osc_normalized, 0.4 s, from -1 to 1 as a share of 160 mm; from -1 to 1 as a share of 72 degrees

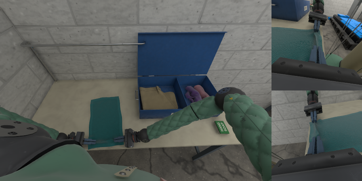R 333 250 35, -36 88 -31, 91 41 10, 4. L 267 386 36, 36 -88 -32, -93 -35 -10, 4. Base. Head 20 49. Camera 134 35 861, 61 22 -76, 34 -94 0

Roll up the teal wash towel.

[0.061, 0.034, 0.156, 0.168, -0.132, 0.046, 0.93, 0.086, 0.023, 0.158, -0.021, -0.209, -0.045, 0.93, 0.000, 0.000, 0.000, 0.000, 0.000]
